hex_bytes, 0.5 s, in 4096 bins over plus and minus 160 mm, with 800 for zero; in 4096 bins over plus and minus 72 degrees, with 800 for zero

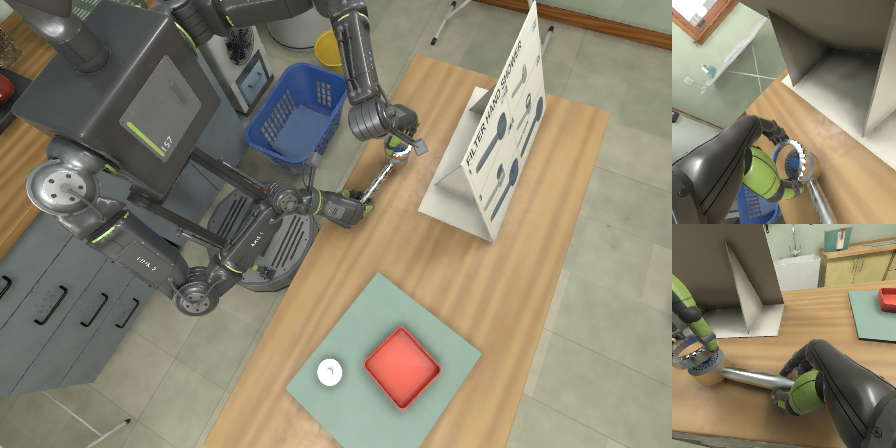R 2 767 337, 43 72 54, 78 0 -63, 10, tips 15 30 124, 15 64 125, 6 45 63, -10 43 56, -22 42 51. L 91 699 451, 0 100 0, -61 0 -79, 61, tips 16 -7 124, 24 -83 125, 6 -84 125, -10 -43 56, -22 -41 51. Base. Camera 783, -9 94 33, 100 9 0

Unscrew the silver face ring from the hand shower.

80D7FD7F2800800800D747F57468267EB8B381F8008008008008008008008008008464687A77F7806A438497ED8047FF800800800800800800800800800800800800800800800
